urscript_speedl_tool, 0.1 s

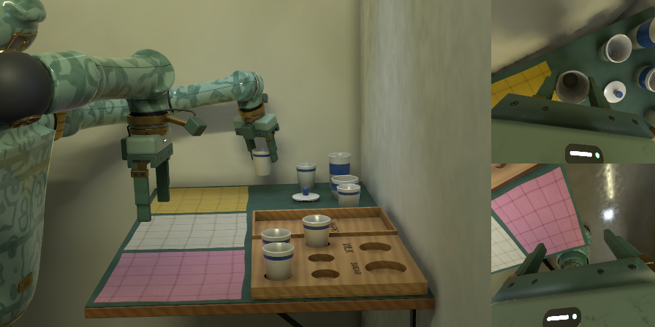R -163 300 1115, 0 100 0, -14 0 -99, 110. L 36 370 1827, 21 94 28, 80 0 -59, 53. Base. Camera 467, -1 21 98, 100 4 0

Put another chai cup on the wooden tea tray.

speedl(in_tool([0.000, 0.000, 0.000, 0.00, 0.00, 0.00]), a=5) # right
rq_move(0) # right
speedl(in_tool([-0.118, 0.117, -0.061, -0.15, 0.02, 0.40]), a=5) # left
rq_move(137) # left
set_base([0.000, 0.000, 0.00])
